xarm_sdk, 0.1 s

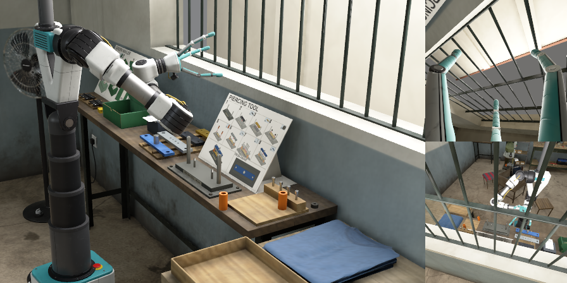R 569 -229 443, 89 -41 21, 5 53 85, 175, tips 0 -96 200, 83 48 200, -83 48 200. Base. Camera -935 -2061 916, 60 73 -34, 78 -63 1
arm.set_servo_cartesian([568.5, -228.8, 443.3, 76.1, 29.1, 58.2])
arm.set_gripper_position(850)
arm.move_thumb(0.0, -96.2, 199.6)
arm.move_index(83.3, 48.0, 199.6)
arm.move_middle(-83.3, 48.0, 199.6)
base.move(0.0, 0.0, 0.0)

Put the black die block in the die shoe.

arm.set_servo_cartesian([596.1, -109.4, 366.4, 93.3, 25.5, 84.6])
arm.move_index(83.2, 47.9, 199.6)
arm.move_middle(-83.2, 47.9, 199.6)
